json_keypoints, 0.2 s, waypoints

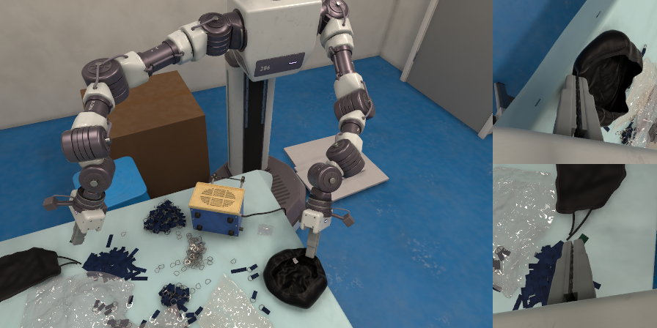R 449 -728 62, 13 -49 -86, -96 -26 0, 1. L 686 -159 9, 51 -34 -79, 37 -74 56, 2. Camera 1033 -506 818, -65 28 -71, 38 93 2
{"right": {"points": [433.0, -669.1, 165.0, 459.2, -725.3, 61.8, 438.9, -730.9, 61.8]}, "left": {"points": [625.3, -118.1, 103.3, 690.5, -167.4, 14.8, 682.4, -151.0, 2.4]}}

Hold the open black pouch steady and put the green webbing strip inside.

{"right": {"points": [443.3, -640.4, 171.3, 476.2, -692.7, 67.9, 457.4, -700.6, 68.0]}, "left": {"points": [625.5, -117.5, 103.4, 690.5, -166.0, 14.5, 683.2, -151.2, 3.2]}}
